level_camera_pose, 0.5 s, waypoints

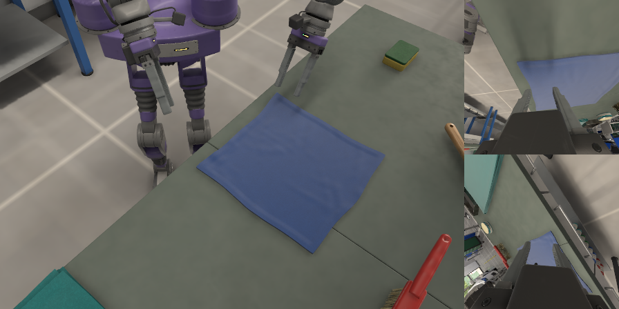R -127 586 573, 31 82 -48, -4 51 86, 46. L 148 669 719, -31 85 -43, 76 -5 -65, 46. Camera 1607, 1 80 60, 100 -1 0
R468646393531582452496551586046 L537667430469585457576495435046

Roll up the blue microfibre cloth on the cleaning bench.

R484668391493591459441529575037 L530672434471586457576493435037
